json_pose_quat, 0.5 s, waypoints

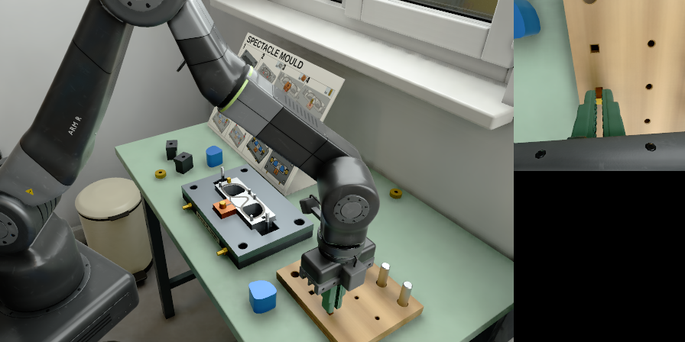R 288 -471 39, 0 0 -100, 91 -41 0, 6. Camera -166 -630 611, 69 47 -56, 56 -83 0
{"arm": {"position": [0.288, -0.471, 0.039], "rotation": [0.003, 0.839, 0.544, 0.000], "gripper": 0.006}}

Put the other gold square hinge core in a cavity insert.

{"arm": {"position": [0.296, -0.457, 0.087], "rotation": [0.002, 0.840, 0.543, 0.002], "gripper": 0.000}}
